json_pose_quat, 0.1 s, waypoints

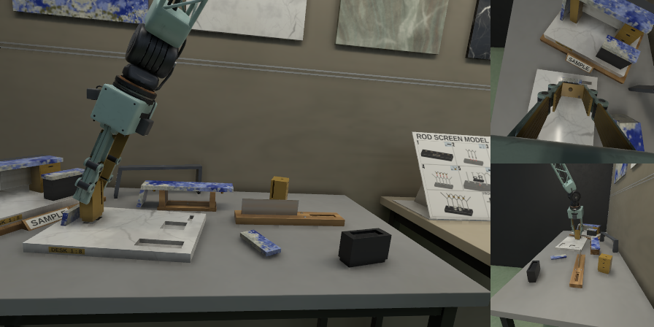R 895 -577 949, 40 -5 -91, -12 -99 0, 49. Camera 627 94 1151, -12 -97 -19, -99 11 7
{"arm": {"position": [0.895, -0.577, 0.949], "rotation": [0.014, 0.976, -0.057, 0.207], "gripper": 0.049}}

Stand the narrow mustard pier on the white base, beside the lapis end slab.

{"arm": {"position": [0.894, -0.576, 0.940], "gripper": 0.036}}
